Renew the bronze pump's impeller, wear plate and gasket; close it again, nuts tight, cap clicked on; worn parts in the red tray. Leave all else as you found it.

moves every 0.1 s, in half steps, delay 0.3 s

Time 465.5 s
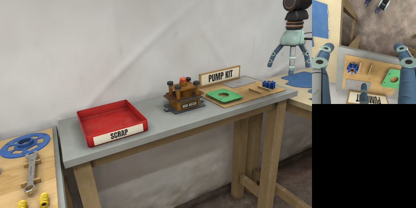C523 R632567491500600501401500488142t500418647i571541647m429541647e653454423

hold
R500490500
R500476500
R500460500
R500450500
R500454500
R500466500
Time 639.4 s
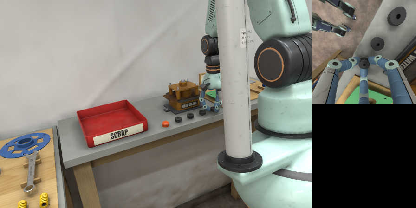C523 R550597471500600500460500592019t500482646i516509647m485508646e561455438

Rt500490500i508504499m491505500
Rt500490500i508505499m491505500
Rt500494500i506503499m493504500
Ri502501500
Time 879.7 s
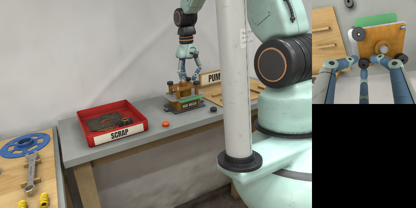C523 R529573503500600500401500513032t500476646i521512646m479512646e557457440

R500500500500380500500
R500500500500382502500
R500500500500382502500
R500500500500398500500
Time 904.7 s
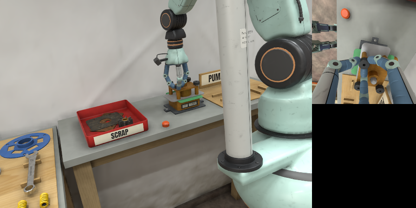C523 R516573478501600500502500600019t500483646i516508645m485509646e555451428

R498498502500618500500
R500498502502622500500
R500498502502620500500
R500498502500618498500
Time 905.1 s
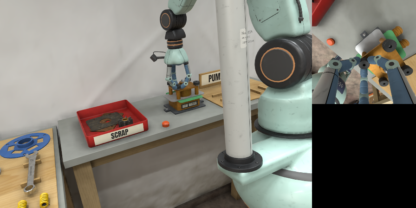C523 R516573478501600499580500560019t500483646i516508645m485509646e555451428

R500498502500618498500
R500498502502600498500
R500498502502576500500
R500498502500544500500
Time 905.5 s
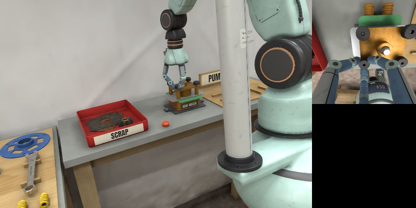C523 R516573478500600499597500475019t500483646i516508645m485509646e555451428

R500498502500516500500
hold
hold
R500498502500494500500t500513493i483491490m517490490
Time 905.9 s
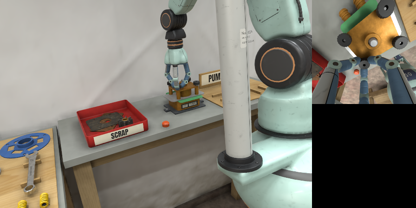C523 R515573478500600500575500434019t500483645i516508645m485509646e555451428

R500498502500486500500t500504498i494497497m506496497
R500498502500466500500t500499500i501500500m499501500
R500498500500442500500t500497500i503501500m498502500
R500498500500414500500t500496500i504501500m498502500
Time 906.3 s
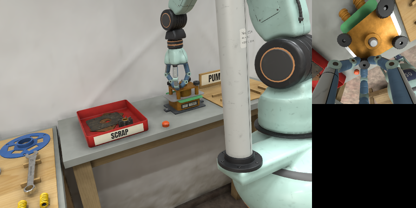C523 R515573479500600500576500435019t500483645i516509645m485509646e555451428

R500500500500392502500
R500500500500382502500i501500500
R502500500500380502500
R500500500500380500500m499501500
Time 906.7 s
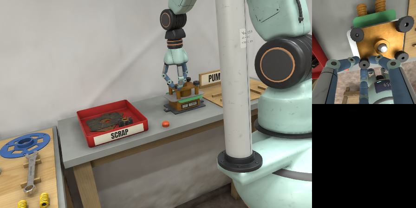C523 R515572479500600500598500481027t500479646i519511646m481510647e555451428

R500500500500382500500t500499500
R500500500498382500500t500498501i501501501m498501500
R500500500498380502500
R500500500500380502500t500498501
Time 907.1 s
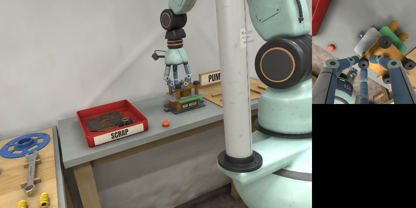C523 R515572479500600500577500564028t500478646i519511646m481511647e555451428

R500500500500382502500i501501500
R500500500500380500500
R500500500500382500500
R500500500500382502500
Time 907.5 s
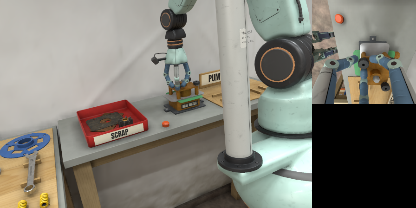C523 R515572479500600500497500600032t500476647i520511647m479512647e555451428

R500500500500382502500
R500500500500380500500
R500500500500378500500
R500500500500380500500
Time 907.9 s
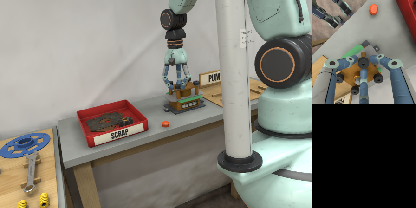C523 R515572479500600500421499561032t500476647i521512646m479512647e555451428

R500500500500382500500
R500500500500380500500
R500500500498380500500
R500500500498380500500
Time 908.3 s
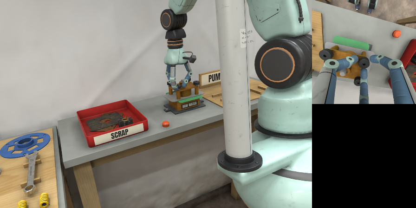C523 R515572479500600501403500476032t500476647i521512646m479512647e555451428

R500500500500382502500
R500500500500380502500
R500498500500386502500
R500500500500412502500
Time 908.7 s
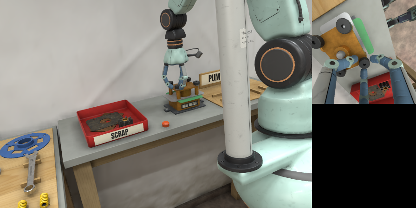C523 R515572479500600500459500409032t500476647i521512646m479512647e555451428

R500500500500442500500
R500500500500470500500
hold
hold
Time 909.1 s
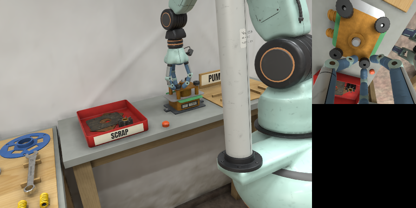C523 R516572479500600500531500405032t500476647i521512646m479512647e555451428

R500500500500502500500t500505500i496498500m504498500
R500500500500508500500
R500500500500524500500t500505500i496498500m504498500
R500500500500542500500t500505500i496498500m504498500
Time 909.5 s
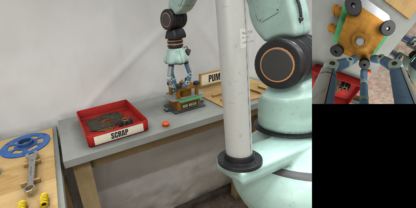C523 R516572479500600500538500408032t500476647i521512646m479512647e555451428

R500500500500574498500t500505500i498499500m504497500
R500500498500604498500t500503498i495498498m504497498
R500500498500616498500t500510494i486493492m513492492
R500500500500618498500t500517490i477489486m521487486
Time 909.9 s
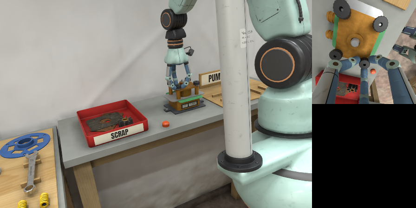C523 R516572479500600500514500401023t500481647i518510647m483510647e555451428

R500500500500620498500t500520490i476488485m523487485
R500500500502620500500t500518491i476489486m521487486
R500498500502620500500
R498498498500620498500i475490486m520486487
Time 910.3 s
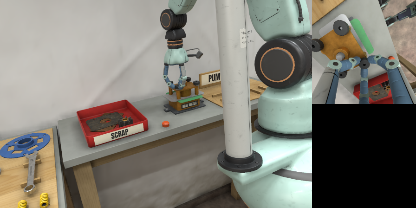C523 R516572479500600500434500425020t500483646i517508646m485509646e555451428

R498498500500620498500
R498498500500618500500
R498498500500618500500
R498498500500622500500
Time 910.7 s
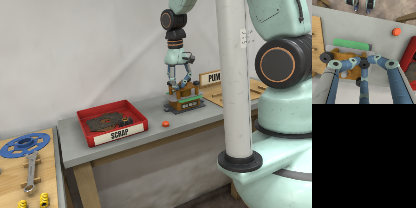C523 R516573479500600500400500505020t500483646i517507646m485509646e555451428

R498498500500620498500
R498498502500620498500i476491486m521486486
R498500502502622500500
R500498502502622500500
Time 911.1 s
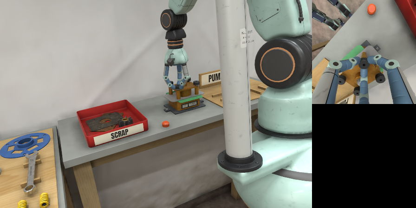C523 R516573478500600500441500581020t500483646i516508646m485509646e555451428

R500498502500620500500
R500500502500618498500
R500498502500618498500
R500498500502620500500
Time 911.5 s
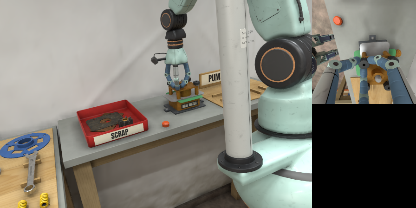C523 R516573478500600500527500596019t500483646i516508646m484508646e555451428

R500500500502620500500
R500500500500620498500
R500498502500618498500
R500498500500616498500
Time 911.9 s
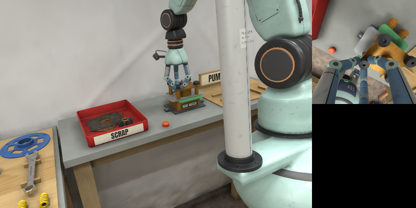C523 R516573478500600500592500539019t500483646i516509646m484508646e555451428

R500500500500598500500
R500500500500576500500
R500498500500542500500
R500498500500514500500t500516492i480491489m519488488
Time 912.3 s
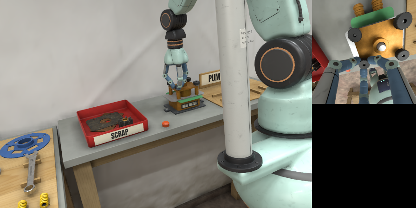C523 R516573478500600500590500456019t500483646i516509646m484509646e555451428

Rt500513494i484493492m515491491
hold
Rt500510496i488495494m512493494
R500500500500496500500t500503498i495498498m504497498
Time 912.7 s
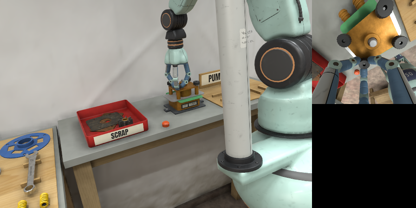C523 R516573479500600500575500433020t500483646i516509646m484509646e555451428

R500500500500488500500t500499500i501500500m499500500
R500500500500468500500t500497500i502501500m498501500
R500500500500444500500t500496500i503502500m497502500
R500500500500414500500
R500500500500392500500
